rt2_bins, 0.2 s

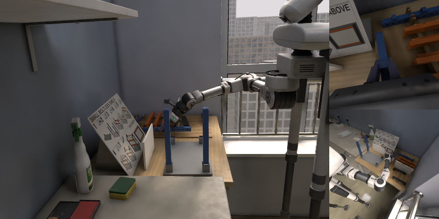R 799 -222 48, 71 2 -71, 3 -100 1, 22. Base. Camera 599 1184 579, 12 -95 -28, -99 -11 -5

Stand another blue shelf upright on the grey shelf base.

0 128 128 141 128 128 128 228 128 128 128
